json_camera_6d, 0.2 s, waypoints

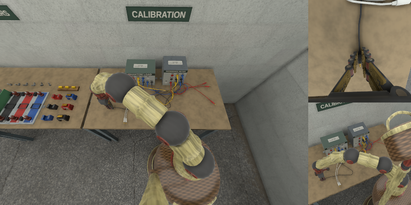R -371 35 993, -1 46 89, -5 88 -46, 10. Base. Camera 924, 1 -47 -88
{"arm": {"position": [-0.371, 0.035, 0.993], "rotation": [0.999, 0.043, -0.016, -0.046, 0.884, -0.464], "gripper": 0.010}, "base": [0.000, 0.000, 0.000]}

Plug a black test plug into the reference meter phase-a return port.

{"arm": {"position": [-0.353, 0.011, 0.960], "rotation": [0.994, 0.099, -0.043, -0.108, 0.879, -0.464], "gripper": 0.000}, "base": [0.000, 0.000, 0.000]}
